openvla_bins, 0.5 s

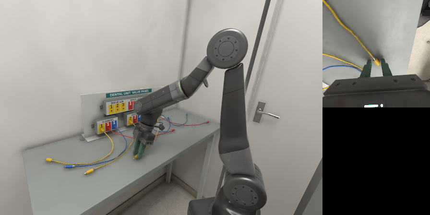R -112 216 685, -32 94 11, 61 30 -74, 27. Base. Camera 1298, 8 -95 -31

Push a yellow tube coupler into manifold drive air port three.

127 132 128 128 128 128 1 128 128 128
